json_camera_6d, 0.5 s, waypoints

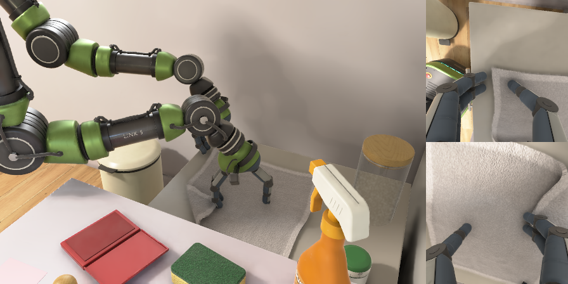R 67 130 915, 11 84 54, -99 4 13, 89, tips 0 -54 146, 12 53 147, -12 53 147. L 3 20 1101, 0 84 55, 89 24 -38, 36, tips 0 27 146, 12 -26 146, -12 -26 146. Camera 639, 0 -84 -55
{"right": {"position": [0.067, 0.130, 0.915], "rotation": [-0.086, 0.545, -0.834, -0.991, 0.042, 0.130], "gripper": 0.089, "thumb": [0.000, -0.054, 0.146], "index": [0.012, 0.053, 0.147], "middle": [-0.012, 0.053, 0.147]}, "left": {"position": [0.003, 0.020, 1.101], "rotation": [0.452, -0.488, 0.747, 0.892, 0.245, -0.380], "gripper": 0.036, "thumb": [0.000, 0.027, 0.146], "index": [0.012, -0.026, 0.146], "middle": [-0.012, -0.026, 0.146]}}

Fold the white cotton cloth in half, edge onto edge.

{"right": {"position": [0.011, 0.135, 0.904], "rotation": [-0.086, 0.545, -0.834, -0.991, 0.040, 0.129], "gripper": 0.069, "thumb": [0.000, -0.043, 0.146], "index": [0.012, 0.042, 0.147], "middle": [-0.012, 0.042, 0.147]}, "left": {"position": [0.003, 0.021, 1.101], "rotation": [0.452, -0.488, 0.747, 0.892, 0.246, -0.379], "gripper": 0.036, "thumb": [0.000, 0.027, 0.145], "index": [0.012, -0.026, 0.147], "middle": [-0.012, -0.026, 0.147]}}
